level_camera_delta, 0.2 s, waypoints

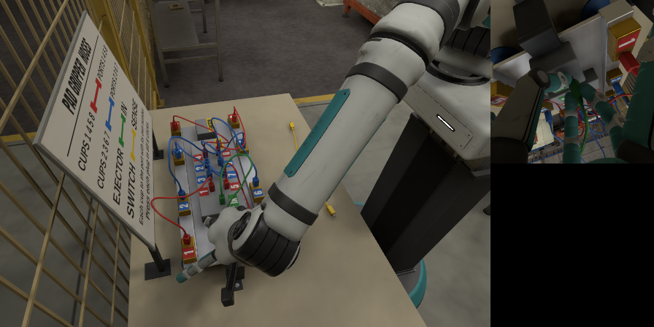R -34 549 315, -25 82 51, -39 -57 72, 17, tips 0 -15 147, 113 -37 129, 11 13 147, -11 12 147, -113 -37 129. Base. Camera 668, 1 73 69, 100 -1 0

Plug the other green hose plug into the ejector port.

R501504500500500499505t500500500i500500500m465493480r535495481l499500501 B500500500
